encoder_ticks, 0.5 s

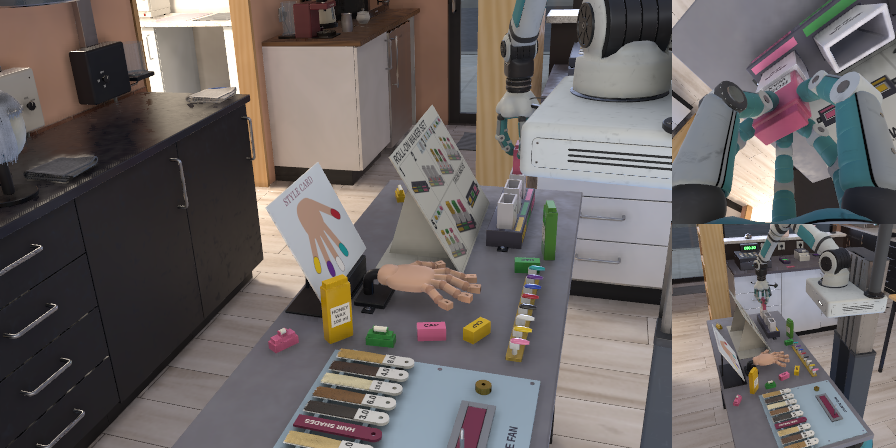R joints 62 56 87 -2 37 -67, 333 -522 161, -2 -1 -100, 99 12 -2, 19, tips 0 -22 146, 31 -11 146, 9 12 145, -9 12 146, -31 -10 146. Torso joints 901. Base. Camera -51 1180 725, 43 -81 -40, -89 -45 -6
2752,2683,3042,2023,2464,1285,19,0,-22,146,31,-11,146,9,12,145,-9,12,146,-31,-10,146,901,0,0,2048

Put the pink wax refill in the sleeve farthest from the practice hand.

2751,2739,3015,2021,2433,1288,4,0,-5,136,9,-5,136,7,-5,137,-9,-5,137,-7,-3,135,901,0,0,2048
